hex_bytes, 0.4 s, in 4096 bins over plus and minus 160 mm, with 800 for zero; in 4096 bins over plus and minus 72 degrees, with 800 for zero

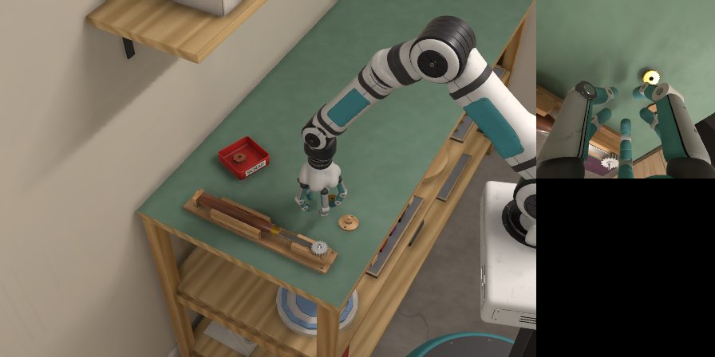R 71 1341 1178, 0 100 0, 72 0 -69, 46, tips 0 -31 147, 29 -10 147, 19 25 146, -18 25 147, -30 -10 147. Base. Camera 1393, -3 73 69, 100 5 0

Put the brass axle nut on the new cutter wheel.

82F7FB8027FF7FF80DB4A800800800800800800800800800800800800800800800800800800
